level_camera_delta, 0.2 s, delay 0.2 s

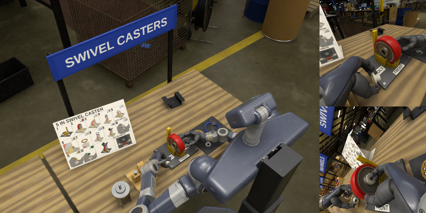R 134 1386 1043, -78 3 -63, -61 21 76, 48, tips 15 15 124, 24 78 125, 6 78 125, -10 40 66, -21 39 60. L 22 1404 918, 49 85 19, 26 7 -96, 30, tips 16 -23 124, 24 -66 125, 6 -71 126, -9 -40 59, -21 -39 53. Base. Camera 1472, -1 72 70, 100 1 0

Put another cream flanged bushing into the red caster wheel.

R499500499500500500501t500500500i500500500m500502500r500500499l500500500 L501496501500500500485t500486497i499503499m500510497r499499498l500499499 B500500500
